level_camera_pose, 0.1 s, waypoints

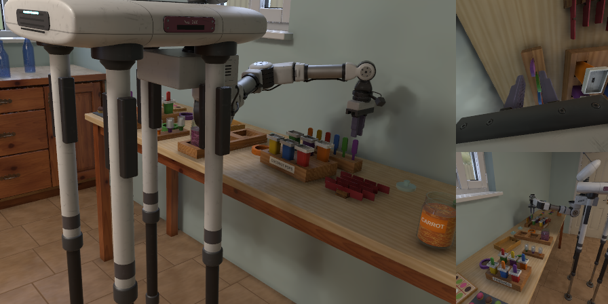R 484 405 1522, -1 100 0, -73 0 -68, 26. Base. Camera 1407, 1 31 95, 100 -4 0
R621601630499600500427500432026 B500500500

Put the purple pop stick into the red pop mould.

R620609629
